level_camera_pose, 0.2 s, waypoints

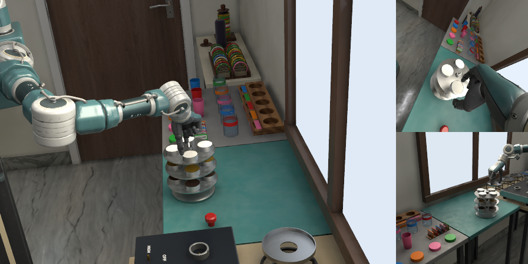R -105 731 1355, 0 100 0, 19 0 98, 33, tips 15 13 124, 15 78 125, 6 43 74, -10 40 66, -22 40 59. Base. Camera 1745, -4 46 89, 100 9 0
R474683589500600500519500598033t500500500i500500500m500500500r500500500l500500500 B500500500

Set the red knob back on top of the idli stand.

R486698566500600500519500598030t500503500i500499500m499500500
